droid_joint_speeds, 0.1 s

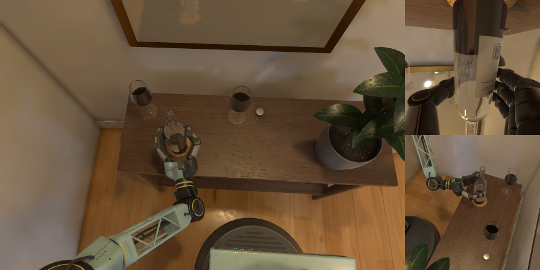R joints -91 78 -32 130 56 -72 -53, 546 374 907, 97 23 -2, -23 97 1, 62, tips 0 -40 175, 30 45 178, 0 45 178, -30 45 178. Torso joints 576. Camera 207 236 1858, 33 4 -94, 6 -100 -2

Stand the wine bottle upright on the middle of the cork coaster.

[0.01, 0.02, 0.02, -0.03, 0.01, 0.00, 0.00, 0.68, 0.000, 0.000, 0.000, 0.000, 0.000, 0.000, 0.000, 0.000, 0.000, 0.000, 0.000, 0.000, 0.000]
